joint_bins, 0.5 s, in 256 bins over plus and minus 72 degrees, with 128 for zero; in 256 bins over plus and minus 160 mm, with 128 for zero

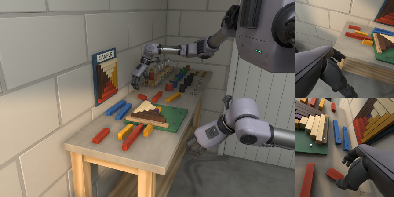R joints 5 58 83 75 -71 -42, 432 -580 923, -15 -10 -98, 82 54 -18, 47, tips 15 16 124, 23 78 125, 5 78 125, -11 40 66, -27 37 59. L joints -34 12 135 -145 70 -153, 236 68 929, -19 -63 -75, -96 -5 29, 96, tips 15 12 123, 26 -105 124, 5 -106 125, -16 -106 122, -40 -102 103. Torso joints 760. Base. Camera 505 830 1387, -7 -93 -36, -100 7 2

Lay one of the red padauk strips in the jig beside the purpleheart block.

127 127 125 128 130 126 126 128 128 128 128 128 128 128 128 128 128 128 128 128 128 128 128 128 128 128 128 128 255 128 128 128 128 128 128 128 128 128 128 128 128 128 128 128 128 127 128 128
